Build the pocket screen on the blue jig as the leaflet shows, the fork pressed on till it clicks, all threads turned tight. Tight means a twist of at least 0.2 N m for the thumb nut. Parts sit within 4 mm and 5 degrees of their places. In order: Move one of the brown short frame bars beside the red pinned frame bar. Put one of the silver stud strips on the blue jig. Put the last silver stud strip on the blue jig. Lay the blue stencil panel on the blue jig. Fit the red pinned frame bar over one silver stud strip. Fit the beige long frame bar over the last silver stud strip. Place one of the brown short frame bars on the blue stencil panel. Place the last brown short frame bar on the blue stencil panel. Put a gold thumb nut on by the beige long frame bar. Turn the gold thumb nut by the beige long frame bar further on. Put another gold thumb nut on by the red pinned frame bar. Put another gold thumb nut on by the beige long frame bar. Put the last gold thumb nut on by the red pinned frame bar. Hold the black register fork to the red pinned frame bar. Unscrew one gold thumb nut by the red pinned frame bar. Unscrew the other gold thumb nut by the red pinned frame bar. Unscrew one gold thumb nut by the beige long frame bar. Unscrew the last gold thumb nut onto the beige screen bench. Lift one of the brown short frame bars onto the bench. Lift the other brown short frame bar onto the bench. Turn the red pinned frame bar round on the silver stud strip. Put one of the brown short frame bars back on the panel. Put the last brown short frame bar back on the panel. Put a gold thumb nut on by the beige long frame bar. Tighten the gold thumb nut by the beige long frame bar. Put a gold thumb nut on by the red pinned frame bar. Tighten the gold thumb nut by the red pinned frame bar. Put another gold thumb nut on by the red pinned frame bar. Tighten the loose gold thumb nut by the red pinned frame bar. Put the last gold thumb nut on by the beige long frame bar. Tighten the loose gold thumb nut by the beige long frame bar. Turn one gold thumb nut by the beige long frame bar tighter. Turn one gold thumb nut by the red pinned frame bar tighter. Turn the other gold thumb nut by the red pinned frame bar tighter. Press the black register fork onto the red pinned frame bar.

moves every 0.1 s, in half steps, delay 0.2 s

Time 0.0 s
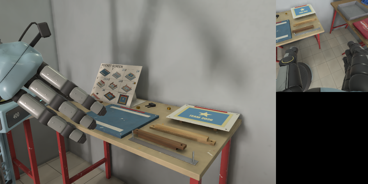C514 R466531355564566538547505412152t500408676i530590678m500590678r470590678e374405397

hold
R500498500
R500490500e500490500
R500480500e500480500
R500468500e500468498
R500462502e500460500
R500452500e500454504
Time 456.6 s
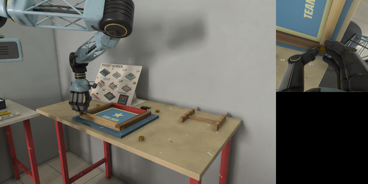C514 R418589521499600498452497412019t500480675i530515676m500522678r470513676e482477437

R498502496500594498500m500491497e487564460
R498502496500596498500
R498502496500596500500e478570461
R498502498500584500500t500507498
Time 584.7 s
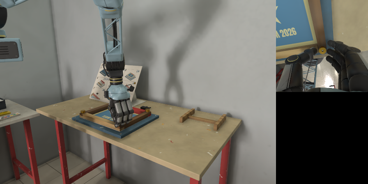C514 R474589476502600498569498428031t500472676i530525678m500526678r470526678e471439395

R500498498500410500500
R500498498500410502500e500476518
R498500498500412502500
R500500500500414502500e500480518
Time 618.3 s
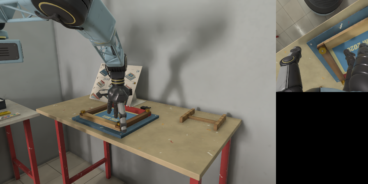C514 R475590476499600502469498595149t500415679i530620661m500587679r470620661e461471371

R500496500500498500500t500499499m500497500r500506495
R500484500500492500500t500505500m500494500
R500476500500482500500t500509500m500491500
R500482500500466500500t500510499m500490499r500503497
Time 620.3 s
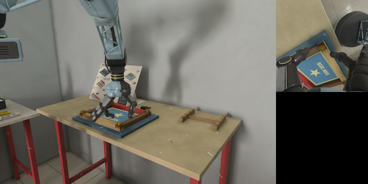C514 R475584476500600502408501462062t500448676i530625657m500533661r470622660e465451378

R500498500500428500500t500511484m500497499
R500498500500430500500t500511489e503484510
R500496500500430500500t500509494m500498500
R500496502500432500500t500505500
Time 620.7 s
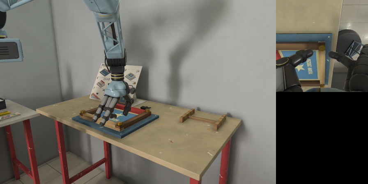C514 R475584476500600501438501421043t500462662i530625657m500528660r470622660e466447381

R500498502500436500500t500496505i500499501m500495499r500502498e503484508
R500500502500446500500t500495501i500500499m500499500r500503497
R500500500500454500500t500499499
R500500500500462500500t500502497i500501499m500502500
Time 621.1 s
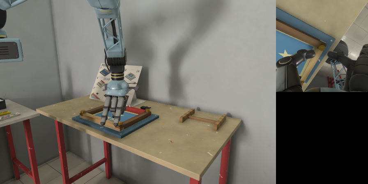C514 R475583476499600501485501401037t500465661i530624658m500525660r470621660e467443384

R500500502500472500500
R500500500500486500500m500501500
Rt500504500
Rt500505499i500501499m500496499r500503497
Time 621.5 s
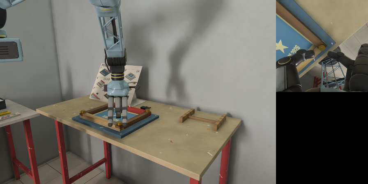C514 R475584476499600501505501400037t500466658i530622659m500527660r470621660e467441386

Rt500502500i500502498m500500501r500504496
R500500502500500500500t500502500i500503497r500505496
R500500500500490500500
R500500500500480500500m500501500e500500500
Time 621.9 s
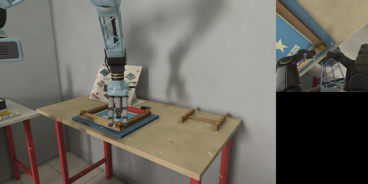C514 R475584476499600501505501400032t500470658i530622660m500525660r470620661e467441386

R500500500500476500500r500501499
R500500500500474500500
R500500500500474500500
R500502502500474500500
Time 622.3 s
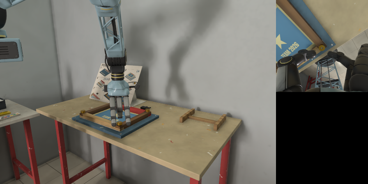C514 R475584476499600501518501402033t500470658i530622659m500527660r470625657e467441386

R500502500500474500500
R500502500500474500500e500500500
R500500500500474500500
R498502500500474500500
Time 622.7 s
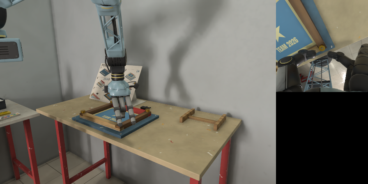C514 R475584476499600501537501407033t500470658i530622659m500527660r470625657e468440388

R500500500500474500500
R500502500500474500500
R500500500500474500500
R500502500500472500500
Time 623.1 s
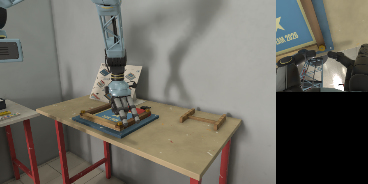C514 R475584476499600501553501415033t500470658i530622659m500527660r470625657e468439389

R500500500500472500500e502500504
R500502500500474500500
R500502500500474500500
R500502500500474500500
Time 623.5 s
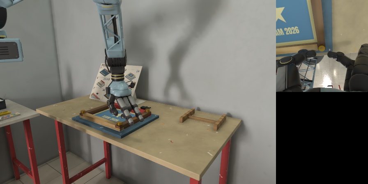C514 R475584476499600500569501427033t500470658i530622659m500527660r470625657e468438390

R500500500500474500500
R500500500500474500500
R500502500500474500500e502500504
R500502500500474500500
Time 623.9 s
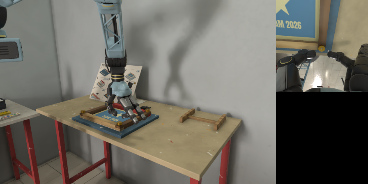C514 R475585476499600500581501441033t500470658i530622659m500527660r470625657e469437391

R498502500500474500500
R498502500500474500500
R500516500500482500500
R500532500e508528501
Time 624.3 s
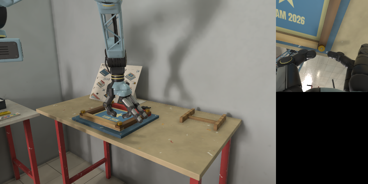C514 R475585476500600500591501458033t500470658i530622659m500527660r470625657e469437392

R500540500e510538501
R500538500e509536505
R500526500e507522507
Re502510500
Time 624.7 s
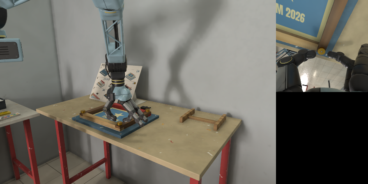C514 R475591476499600500593501463033t500470658i530622659m500527660r470625657e470441393

hold
hold
hold
Rt500503500i500503498m500497500
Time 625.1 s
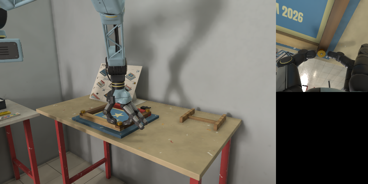C514 R475594476499600500593501463033t500470658i530622659m500527660r470625657e471444393

Rt500505500m500495500
Rm500495500
Rt500504500m500495500
Rt500503500m500495500
Rt500498500m500495500
